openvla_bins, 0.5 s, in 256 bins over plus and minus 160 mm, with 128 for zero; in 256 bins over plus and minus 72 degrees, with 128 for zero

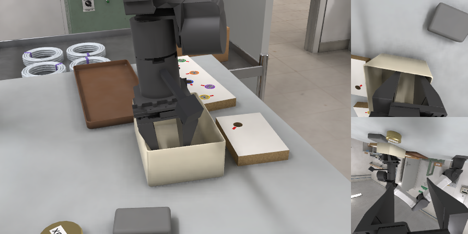R -235 84 342, 34 -22 91, -89 22 39, 75. L -4 62 572, 11 90 43, -98 16 -10, 30. Camera 363, -1 -87 -49

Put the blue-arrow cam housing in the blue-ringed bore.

128 128 128 128 128 128 255 124 128 129 126 119 142 102
